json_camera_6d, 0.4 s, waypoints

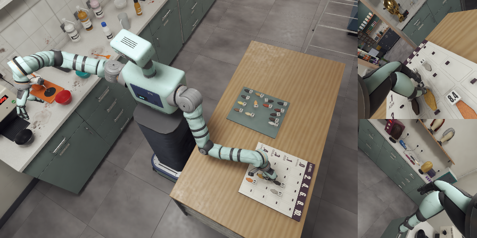R -669 -44 1028, 12 49 86, -48 79 -39, 81, tips 13 -10 103, 18 89 104, 3 90 105. L 482 325 1216, 6 48 87, -88 -39 28, 6, tips 12 -26 105, 14 -51 106, 5 -38 53. Base. Camera 2213, -12 -50 -86
{"right": {"position": [-0.669, -0.044, 1.028], "rotation": [0.869, 0.367, -0.332, -0.480, 0.788, -0.386], "gripper": 0.081, "thumb": [0.013, -0.010, 0.103], "index": [0.018, 0.089, 0.104], "middle": [0.003, 0.090, 0.105]}, "left": {"position": [0.482, 0.325, 1.216], "rotation": [-0.473, 0.785, -0.401, -0.879, -0.387, 0.280], "gripper": 0.006, "thumb": [0.012, -0.026, 0.105], "index": [0.014, -0.051, 0.106], "middle": [0.005, -0.038, 0.053]}, "base": [0.000, 0.000, 0.000]}

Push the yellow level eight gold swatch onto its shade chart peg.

{"right": {"position": [-0.668, -0.045, 1.028], "rotation": [0.869, 0.367, -0.333, -0.480, 0.787, -0.386], "gripper": 0.081, "thumb": [0.013, -0.010, 0.103], "index": [0.018, 0.089, 0.104], "middle": [0.003, 0.090, 0.105]}, "left": {"position": [0.486, 0.370, 1.208], "rotation": [-0.475, 0.781, -0.406, -0.877, -0.385, 0.286], "gripper": 0.000, "thumb": [0.014, -0.040, 0.101], "index": [0.016, -0.036, 0.101], "middle": [0.005, -0.037, 0.053]}, "base": [0.000, 0.000, 0.000]}
